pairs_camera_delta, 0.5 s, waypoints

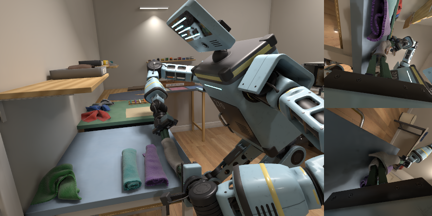R 22 157 855, 18 76 -63, 67 -56 -48, 5. L 67 217 635, -18 0 98, -2 -100 0, 12. Base. Camera 1162, -5 -97 -25

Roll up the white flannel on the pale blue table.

R: position x=+0 y=+0 z=+0 rotation rx=+0.2 ry=+0.1 rz=+0.0 grip=-5 | L: position x=+2 y=+0 z=-10 rotation rx=-0.1 ry=+0.0 rz=+0.2 grip=+3 | base forward=+0 left=+0 turn_left=+0.0
